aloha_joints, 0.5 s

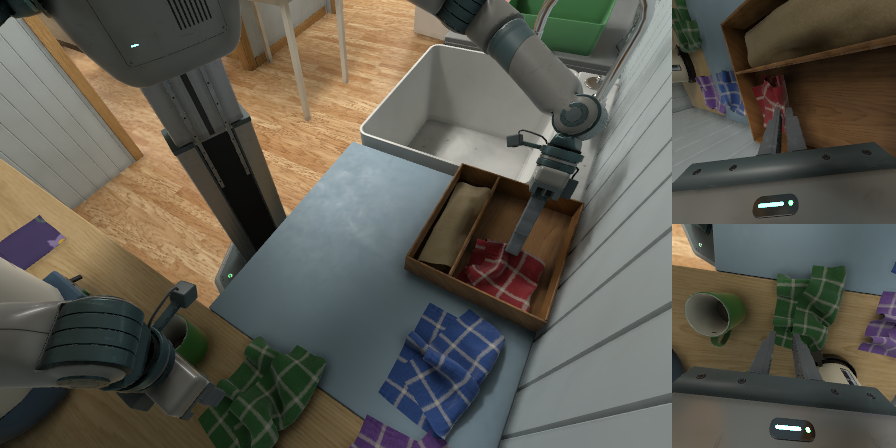R joints 80 43 -105 103 -103 71 -50, 571 -244 109, -1 0 -100, 92 38 -1, 31. L joints 41 51 -52 70 102 -58 19, 665 370 55, 24 -58 -78, -30 71 -63, 9. Torso joints 880. Base. Camera 802 -78 669, -54 25 -81, 55 83 -11
[0.708, 0.889, -0.906, 1.218, 1.773, -1.018, 0.340, 0.07, 1.388, 0.758, -1.825, 1.798, -1.793, 1.236, -0.870, 0.24, 0.880, 0.000, 0.000, 0.000]

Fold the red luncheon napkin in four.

[0.925, 0.888, -1.056, 1.437, 1.487, -1.176, 0.785, 0.04, 1.387, 0.758, -1.826, 1.798, -1.794, 1.235, -0.870, 0.24, 0.881, 0.000, 0.000, 0.000]
